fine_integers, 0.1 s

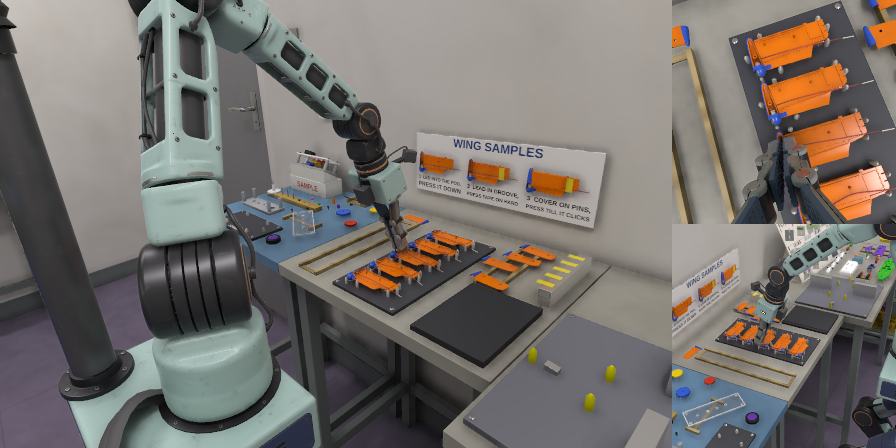R 509 122 38, 32 -5 -94, -8 -100 3, 2. Base. Camera -116 -423 423, 59 71 -38, 75 -66 -7
50941,12233,3797,30537,-1091,5111,192,0,0,0

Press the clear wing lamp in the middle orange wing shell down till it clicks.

50541,12220,3697,30630,-553,4930,2,5,-9,-3
